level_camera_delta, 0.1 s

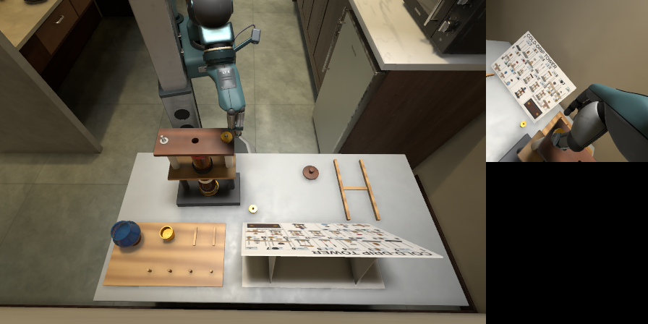R -21 424 371, 0 100 0, 19 0 -98, 24, tips 15 20 124, 15 74 125, 6 43 74. Base. Camera 787, 0 85 53, 100 1 0

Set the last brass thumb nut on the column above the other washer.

R503500501500500501501t500500500i500500500m500500500 B534499464
